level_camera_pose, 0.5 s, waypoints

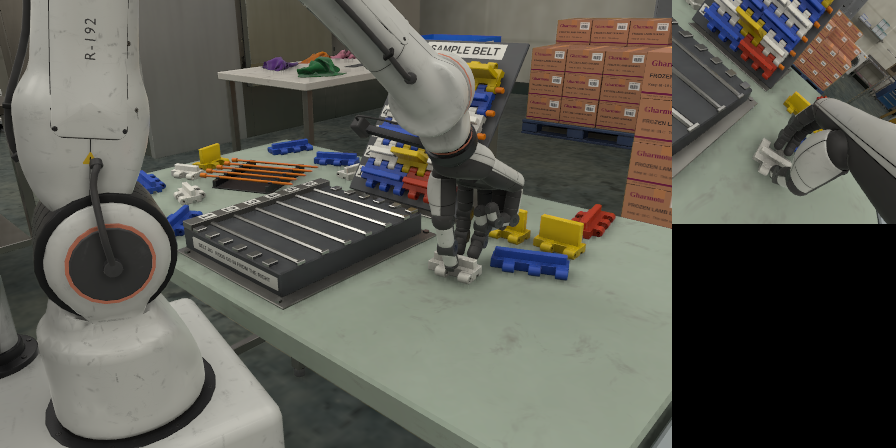R 174 367 788, 0 100 0, 62 0 78, 28, tips 21 42 177, 34 91 178, 9 91 178, -14 57 94, -31 55 85. Base. Camera 402, -1 37 93, 100 3 0
R543592447500600500562500578028t500500500i500500500m500500500r500500500l500500500 B500500500

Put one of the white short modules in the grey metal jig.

R543592447500600501562500578010t500508500i500490500m500490500l501500500
